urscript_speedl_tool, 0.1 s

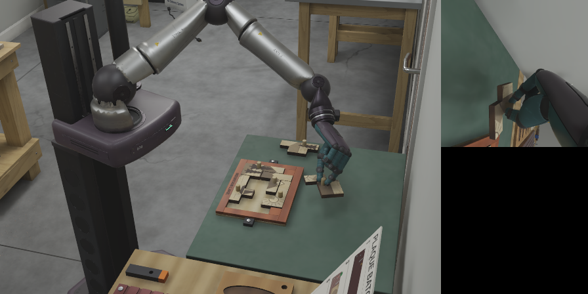R 214 901 1195, -41 76 -51, 74 -5 -67, 1, tips 15 34 124, 16 56 126, 7 44 67, -10 41 60, -21 40 54. Base. Camera 982, -3 55 83, 100 5 0

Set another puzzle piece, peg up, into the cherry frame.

speedl(in_tool([-0.008, -0.042, 0.003, -0.47, 0.05, -0.56]), a=5)
rq_move(255)
set_thumb([0.000, 0.000, 0.000])
set_index([0.000, 0.000, 0.000])
set_middle([0.000, 0.000, 0.000])
set_ring([0.000, 0.000, 0.000])
set_little([0.000, 0.000, 0.000])
set_base([0.000, 0.000, 0.00])
